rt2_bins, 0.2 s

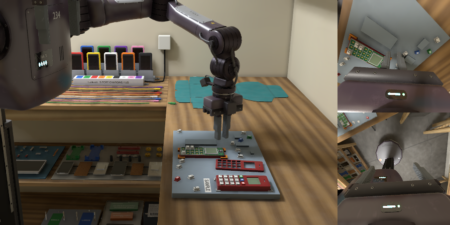R 230 -105 401, 0 0 -100, 0 -100 0, 110. L 503 309 54, 0 0 -100, 70 71 0, 17. Base. Camera 697 -893 530, -27 91 -32, 96 29 0

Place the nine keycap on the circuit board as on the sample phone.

0 128 128 128 128 128 128 0 138 137 128 128 128 203 215 128 128 128
